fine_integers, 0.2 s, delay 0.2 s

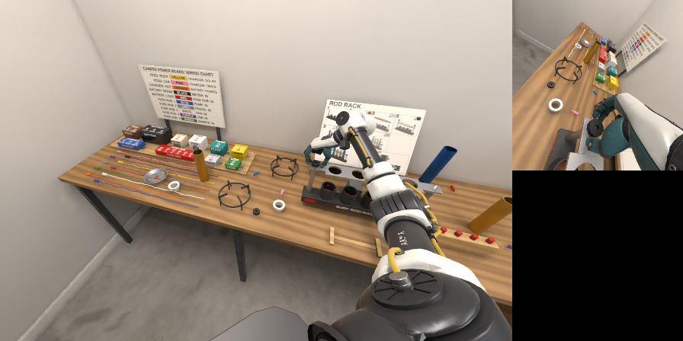R 491 -546 252, 0 0 -100, 87 50 0, 37, tips 15 21 125, 24 73 125, 7 73 125, -10 40 66, -21 39 59. Base. Head -28 42. Camera 65 -46 763, 66 -35 -67, -47 -88 0
49076,-54607,25240,-15701,-27169,-36,3712,1540,2057,12451,2363,7282,12548,667,7256,12520,-1013,4035,6602,-2107,3856,5900,0,0,0,-4874,7329

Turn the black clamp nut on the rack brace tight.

49093,-54608,25229,-16843,-26452,-56,2554,1450,2353,12456,2365,6337,12553,667,6420,12528,-1016,4035,6597,-2069,3860,5917,5,-3,0,-4865,7328
